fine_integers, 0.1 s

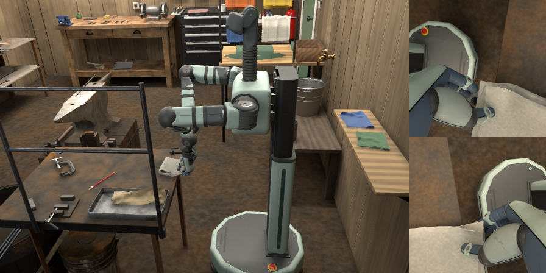R 392 -49 733, 62 37 -69, -59 -36 -72, 9, tips 12 29 104, 18 49 105, 4 51 105, -10 48 102. L 390 45 733, 62 -37 -69, 59 -36 72, 8, tips 13 -28 105, 17 -49 106, 3 -50 105, -11 -48 103. Base. Camera 62 1497 1724, 12 -87 -47, -99 -11 -4
39219,-4942,73256,-20833,11736,-5019,860,1247,2907,10423,1764,4936,10503,383,5117,10546,-1032,4847,10230,39021,4468,73269,20815,11738,5119,849,1271,-2847,10460,1743,-4901,10552,330,-5010,10519,-1068,-4842,10257,0,0,0

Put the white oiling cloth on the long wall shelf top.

39166,-4993,73182,-20931,11807,-4926,0,1247,3307,10423,1764,4536,10503,383,4617,10546,-1032,4347,10230,38980,4492,73196,20849,11756,5089,0,1271,-3347,10460,1743,-4301,10552,330,-4510,10519,-1068,-4242,10257,5,-13,1
